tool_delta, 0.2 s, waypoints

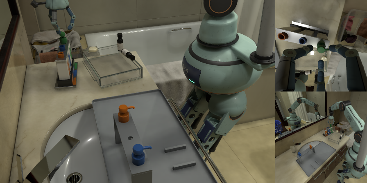R -339 430 1124, -1 100 -1, 13 1 99, 50, tips 0 -33 147, 28 16 146, -29 16 146. Base. Camera 1413, -1 57 82, 100 1 0

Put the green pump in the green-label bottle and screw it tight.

R500500500500500447501t500500500i500500500m500500500 B500500500
